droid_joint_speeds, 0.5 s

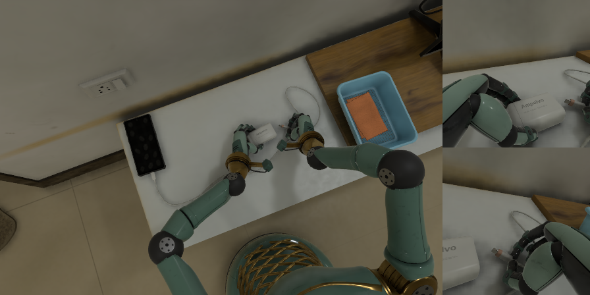R joints 124 9 15 107 46 36 -5, 482 -167 1, 25 27 -93, 72 -69 0, 0, tips 14 30 91, 18 44 92, 5 38 53. L joints 85 18 73 89 30 38 -50, 488 -63 17, 8 -66 -74, -99 -12 0, 38, tips 13 -12 104, 17 -62 105, 4 -63 105. Torso joints 231. Camera 306 102 917, 20 -7 -98, -36 -93 -1

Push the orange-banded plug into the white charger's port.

[0.03, 0.07, -0.04, -0.01, -0.20, -0.11, -0.11, 1.00, 0.000, 0.000, 0.000, 0.000, 0.000, 0.000, 0.000, 0.000, 0.000, -0.01, -0.05, 0.00, -0.05, 0.01, 0.00, 0.00, 0.73, 0.000, 0.000, 0.000, 0.000, 0.000, 0.000, 0.000, 0.000, 0.000, 0.000]
